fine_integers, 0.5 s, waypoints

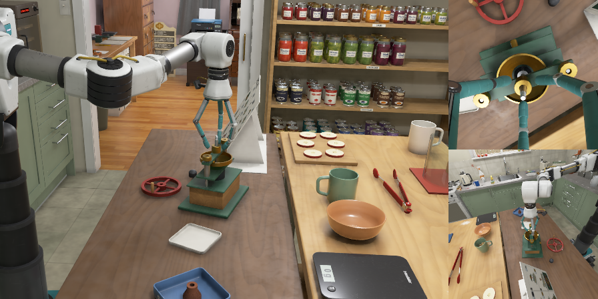R 659 -59 190, 0 0 -100, 96 27 0, 42, tips 0 -27 199, 24 14 199, -24 14 199. Base. Camera 564 -1395 700, 8 93 -37, 100 -8 3
65901,-5915,18973,18941,25055,47,4218,0,-2745,19905,2398,1358,19949,-2368,1391,19911,0,0,0

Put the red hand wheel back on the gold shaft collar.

64964,-5550,24537,18255,25525,-41,9940,0,-5792,19911,5052,2936,19957,-5027,2869,19919,-1,8,2
